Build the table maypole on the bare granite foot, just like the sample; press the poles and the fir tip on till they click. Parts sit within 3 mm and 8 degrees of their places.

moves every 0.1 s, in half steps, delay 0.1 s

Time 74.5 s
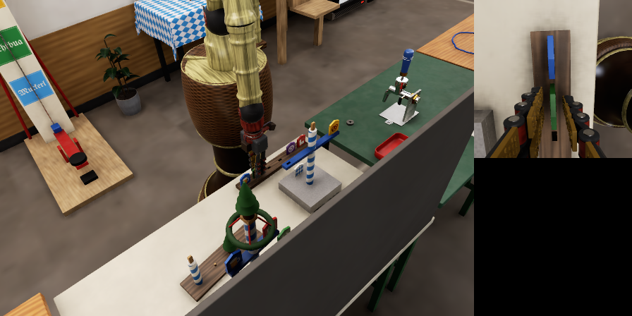C544 R492740477500600500436500577017e487570500

hold
hold
hold
hold
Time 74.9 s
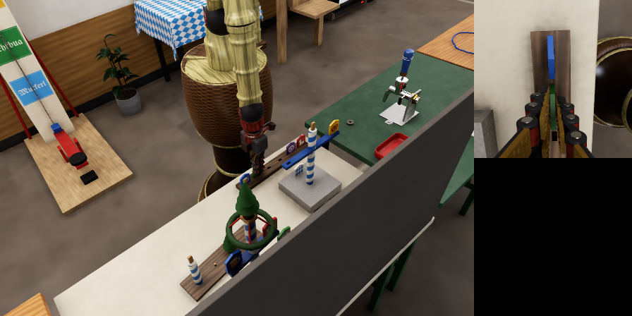C544 R492740477500600500436500577005e487570500

hold
hold
hold
R499488502
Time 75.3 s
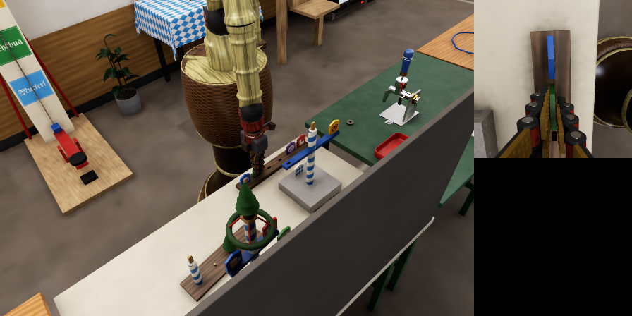C544 R492740477500600500436500577005e487570500

R499476502
R500462500
R501452498
R504432487
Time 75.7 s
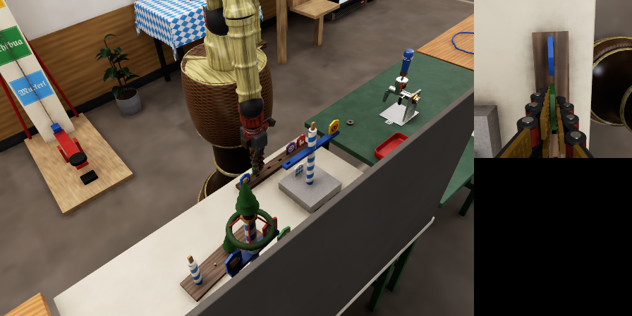C544 R492733477500600500436500577005e486564504

R508414477
R513404466
R518402460
R525402451502502501500
